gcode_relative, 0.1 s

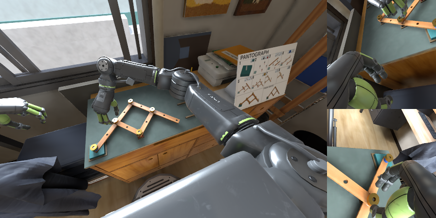R 448 88 79, 0 0 -100, -74 67 0, 33, tips 15 23 124, 24 71 125, 7 71 125, -10 40 66, -21 40 59. L 486 363 133, 0 0 -100, -34 94 0, 33, tips 15 -23 124, 23 -71 126, 6 -70 125, -10 -40 66, -21 -39 59. Base. Head -21 51. Camera 94 -24 501, 58 -23 -78, -36 -93 0

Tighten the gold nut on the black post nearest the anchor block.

T1 G91 G1 X0.0 Y0.0 Z0.0 A0.0 B0.0 C0.0 S32.9
T2 G91 G1 X0.0 Y0.0 Z0.0 A0.0 B0.0 C0.0 S32.4
